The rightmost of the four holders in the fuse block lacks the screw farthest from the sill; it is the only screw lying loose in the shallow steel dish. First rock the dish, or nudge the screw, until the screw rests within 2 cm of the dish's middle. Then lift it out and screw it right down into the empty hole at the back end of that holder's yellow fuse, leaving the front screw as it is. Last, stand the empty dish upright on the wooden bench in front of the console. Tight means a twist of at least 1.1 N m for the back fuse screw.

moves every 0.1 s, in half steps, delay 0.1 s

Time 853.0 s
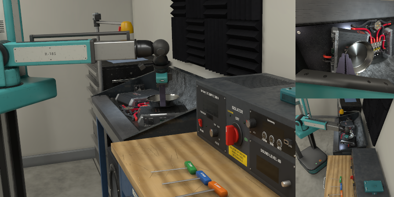C512 R515606711501594534502466594002e490540688

R482448463503506499500
R467462439502512501500
R454474414502516501500
R446484399500518500500
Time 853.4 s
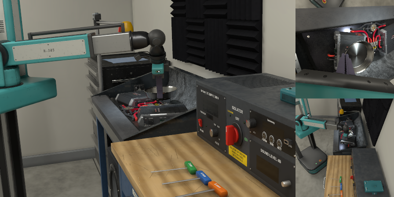C512 R511596704502594534506466594002e485532681

R442490392500518500500
R441490389500518500500
R442490390502518501500
R444492390500518500500
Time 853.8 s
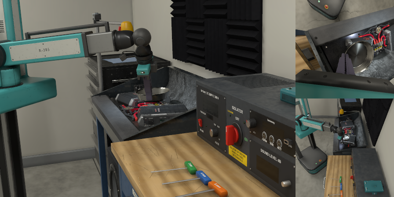C512 R500593681507594534518466592002e470530663

R456496388500518500500
R469500385500516500500
R489506381499512502500
R505512378499510502500
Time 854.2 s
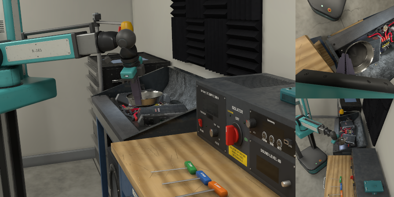C512 R490593657512594533530465589002e459529644

R514514376500508500500
R516516375501508498500
R518516376501508498500
R518516376500508500500
